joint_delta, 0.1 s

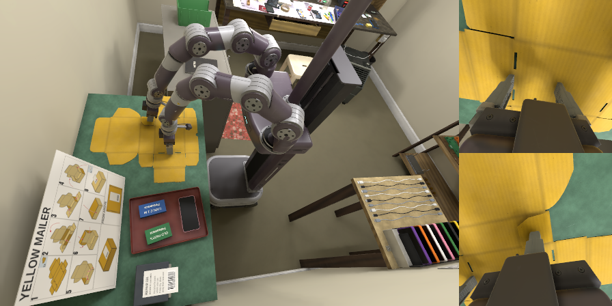R joints -10 66 18 67 -7 17 16, 571 -107 30, 22 0 -98, 2 -100 0, 0. L joints -21 62 23 72 0 22 21, 470 35 15, 0 0 -100, 1 -100 0, 85. Torso joints 781. Base. Camera 429 593 946, -24 -47 -85, -97 11 21

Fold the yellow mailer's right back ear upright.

R501503500498506497494501 L501507502496500492498499 B500500500
